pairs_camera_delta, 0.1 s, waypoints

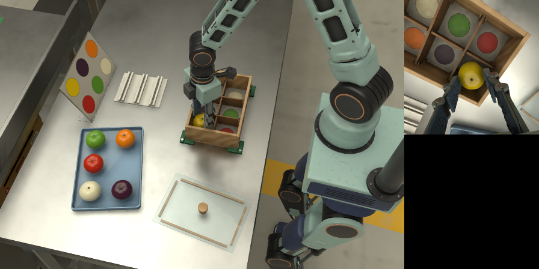R 1 -53 1347, 0 56 83, 54 70 -47, 47. Base. Camera 1174, 0 -55 -84

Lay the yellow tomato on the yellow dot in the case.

position x=+1 y=+10 z=+16 rotation rx=+0.0 ry=-0.1 rz=+0.1 grip=-2 | base forward=+0 left=+0 turn_left=+0.0
